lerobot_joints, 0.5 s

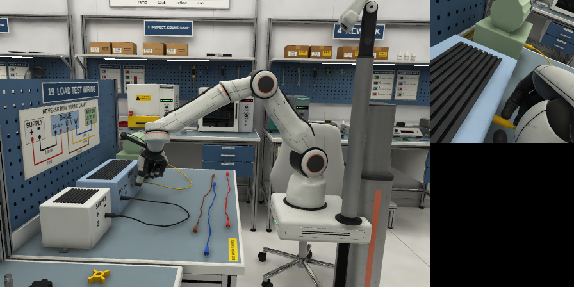R joints -15 29 91 -68 72 113, 730 21 48, 31 0 -95, 5 -100 1, 8, tips 24 46 154, 25 89 157, 9 61 105, -14 58 93, -31 56 84. Torso joints 444. Base. Camera 356 1267 467, 6 -98 -19, -100 -6 2
{"j1.pos": -15.1, "j2.pos": 29.5, "j3.pos": 91.0, "j4.pos": -67.8, "j5.pos": 72.2, "j6.pos": 112.7, "grip.pos": 6, "thumb_x.pos": 24.1, "thumb_y.pos": 45.9, "thumb_z.pos": 154.4, "index_x.pos": 24.7, "index_y.pos": 88.9, "index_z.pos": 156.8, "middle_x.pos": 9.0, "middle_y.pos": 61.5, "middle_z.pos": 105.1, "ring_x.pos": -14.1, "ring_y.pos": 57.8, "ring_z.pos": 93.0, "little_x.pos": -30.8, "little_y.pos": 55.9, "little_z.pos": 84.2, "t1.pos": 443.9, "forward.pos": 0.0, "left.pos": 0.0, "turn_left.pos": 0.0}

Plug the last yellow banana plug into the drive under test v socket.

{"j1.pos": -15.4, "j2.pos": 25.9, "j3.pos": 93.1, "j4.pos": -67.7, "j5.pos": 73.7, "j6.pos": 111.2, "grip.pos": 5, "thumb_x.pos": 24.2, "thumb_y.pos": 46.2, "thumb_z.pos": 154.4, "index_x.pos": 24.7, "index_y.pos": 86.3, "index_z.pos": 155.8, "middle_x.pos": 8.9, "middle_y.pos": 61.8, "middle_z.pos": 104.5, "ring_x.pos": -14.1, "ring_y.pos": 57.8, "ring_z.pos": 93.0, "little_x.pos": -30.6, "little_y.pos": 56.0, "little_z.pos": 84.3, "t1.pos": 443.9, "forward.pos": 0.0, "left.pos": 0.0, "turn_left.pos": 0.0}
